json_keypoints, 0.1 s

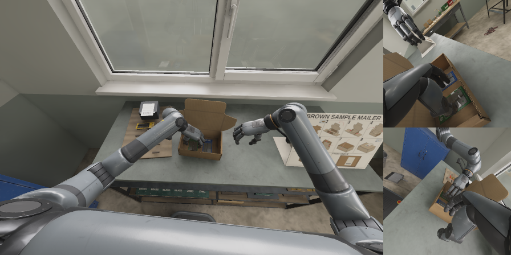R 464 -214 1029, 0 -1 -100, 10 99 -1, 44, tips 17 17 123, 26 77 125, 6 77 125, -15 77 121. L 489 30 926, 0 0 -100, 6 100 0, 52, tips 16 -11 123, 27 -81 125, 6 -80 125, -15 -79 121. Base. Head 5 52. Camera 125 7 1545, 61 5 -79, 9 -100 0
{"right": {"points": [464.4, -213.2, 1148.6, 460.9, -245.6, 1028.8, 467.5, -182.0, 1028.4], "thumb": [16.9, 16.6, 123.5], "index": [26.3, 76.8, 124.6], "middle": [5.6, 77.2, 124.5], "ring": [-15.3, 77.4, 121.2]}, "left": {"points": [489.0, 29.6, 1046.1, 491.4, 66.2, 926.3, 487.1, -6.2, 926.0], "thumb": [16.4, -11.2, 123.4], "index": [26.6, -80.6, 124.5], "middle": [5.6, -79.7, 125.1], "ring": [-15.4, -78.8, 121.1]}, "base": [0.0, 0.0, 0.000], "head": [0.088, 0.907]}

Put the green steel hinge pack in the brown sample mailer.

{"right": {"points": [464.1, -213.0, 1148.7, 460.8, -245.6, 1028.9, 467.4, -181.8, 1028.5], "thumb": [17.0, 16.5, 123.5], "index": [26.4, 76.7, 124.5], "middle": [5.6, 76.9, 124.5], "ring": [-15.5, 77.1, 121.2]}, "left": {"points": [492.3, 40.1, 1088.7, 494.8, 84.5, 968.9, 489.6, -3.4, 968.5], "thumb": [16.4, -3.7, 123.4], "index": [27.6, -89.3, 124.5], "middle": [5.6, -89.4, 125.1], "ring": [-16.4, -89.1, 121.1]}}
